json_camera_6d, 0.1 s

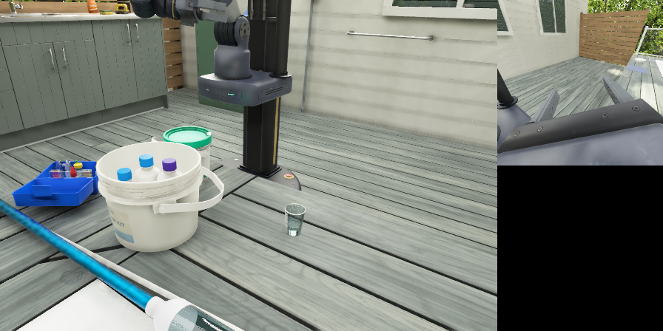R -74 -430 979, 99 14 3, 1 10 -99, 87. Camera 527, 2 -90 -43
{"arm": {"position": [-0.074, -0.430, 0.979], "rotation": [0.141, -0.985, -0.099, 0.012, 0.102, -0.995], "gripper": 0.087}}

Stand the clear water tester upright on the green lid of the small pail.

{"arm": {"position": [-0.095, -0.410, 0.983], "rotation": [0.267, -0.963, 0.034, 0.125, 0.000, -0.992], "gripper": 0.047}}
